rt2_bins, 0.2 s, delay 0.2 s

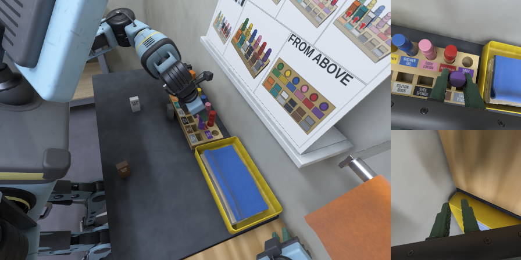R 656 -385 866, 62 49 -61, -71 0 -71, 20. L 597 47 915, 50 -1 -87, -1 -100 1, 26. Base. Camera 348 -407 1440, 29 58 -77, 93 -35 9

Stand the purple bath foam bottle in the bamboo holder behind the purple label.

0 128 128 128 128 128 128 210 131 122 127 128 128 128 206 128 128 128
